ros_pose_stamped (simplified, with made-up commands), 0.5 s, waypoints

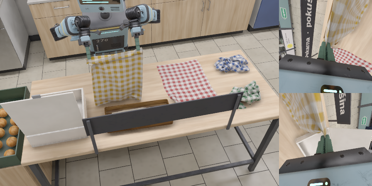R 675 -147 429, 61 1 -80, 80 0 61, 2. L 674 150 440, 60 0 -80, -80 1 -60, 2. Base. Camera 1962 -65 1386, -69 11 -71, 19 98 -3
right_pose: {position: {x: 0.6751, y: -0.1474, z: 0.4288}, orientation: {x: 0.669, y: 0.671, z: 0.231, w: 0.221}}
right_gripper: {position: 0.0024}
left_pose: {position: {x: 0.6741, y: 0.1496, z: 0.4401}, orientation: {x: -0.668, y: 0.675, z: -0.222, w: 0.221}}
left_gripper: {position: 0.0025}
base: {forward: 0.0000, left: 0.0000, turn_left: 0.000}

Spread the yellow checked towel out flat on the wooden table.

right_pose: {position: {x: 0.6391, y: -0.1487, z: 0.4027}, orientation: {x: 0.671, y: 0.670, z: 0.228, w: 0.221}}
right_gripper: {position: 0.0000}
left_pose: {position: {x: 0.6380, y: 0.1507, z: 0.4153}, orientation: {x: -0.678, y: 0.680, z: -0.196, w: 0.201}}
left_gripper: {position: 0.0000}
base: {forward: -0.0001, left: -0.0002, turn_left: 0.000}
